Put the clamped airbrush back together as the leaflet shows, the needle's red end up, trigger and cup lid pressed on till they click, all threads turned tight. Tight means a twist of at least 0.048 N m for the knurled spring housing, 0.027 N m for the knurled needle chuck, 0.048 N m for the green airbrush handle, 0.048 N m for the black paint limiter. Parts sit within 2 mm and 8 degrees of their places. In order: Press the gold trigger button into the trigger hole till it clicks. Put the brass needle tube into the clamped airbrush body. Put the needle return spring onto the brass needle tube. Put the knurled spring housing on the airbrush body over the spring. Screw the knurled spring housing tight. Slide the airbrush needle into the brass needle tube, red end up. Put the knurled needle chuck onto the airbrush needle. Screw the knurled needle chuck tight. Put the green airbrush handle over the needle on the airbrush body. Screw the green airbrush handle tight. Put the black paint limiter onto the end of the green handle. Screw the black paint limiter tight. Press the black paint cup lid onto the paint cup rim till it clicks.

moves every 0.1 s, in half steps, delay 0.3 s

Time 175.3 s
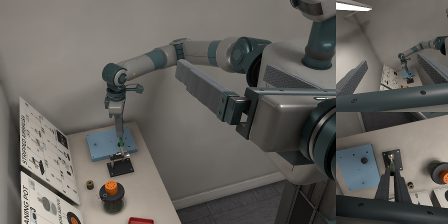C536 R452725519499600501495500400011e514664577 L516559351463516591591524533128e594612269

R503500499500636500500
R503500499498644499500e506548479
R503500499497648501500
R503500499497648501500e510556471
R503500499499650502500
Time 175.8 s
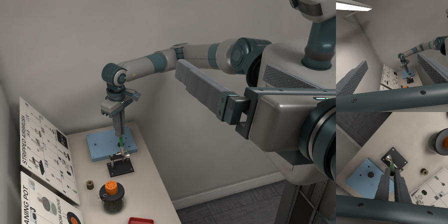C536 R452725519500600501427500431011e515670575 L516559352463516591591524533128e594612269

R500500500499650502500e507562463
R500500500499650502500
R500500500499648502500e505568453
R500500500499648502500
R500500500500648500500e500546464
